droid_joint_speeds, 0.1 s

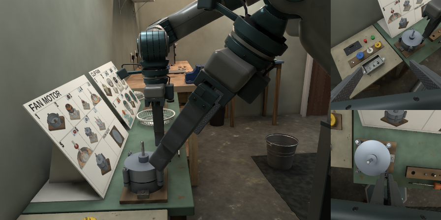R joints 64 23 -87 105 -115 89 96, 518 -49 117, 0 0 -100, -25 -97 0, 8. L joints 14 27 -6 135 -134 103 -2, 520 217 235, 45 -36 -82, -63 -78 0, 128. Torso joints 912. Base. Camera 603 570 403, -16 -94 -30, -98 18 -5

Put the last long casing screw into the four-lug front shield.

[-0.03, 0.00, -0.02, -0.04, -0.03, -0.03, -0.02, 1.00, 0.00, 0.00, 0.00, 0.00, 0.00, 0.00, 0.00, 0.00, 0.000, 0.000, 0.000, 0.00]
